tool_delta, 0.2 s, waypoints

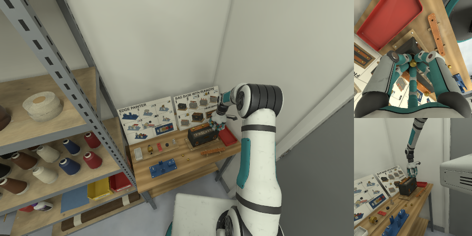R 276 785 617, 0 100 0, -94 0 -35, 22, tips 0 -18 146, 18 -6 146, 11 16 147, -11 16 147, -18 -6 146. Base. Camera 953, 0 75 67, 100 0 0

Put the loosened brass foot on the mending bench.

R500500500500500551503t500499500i501500500m501501500r499501500l500500500 B500500500
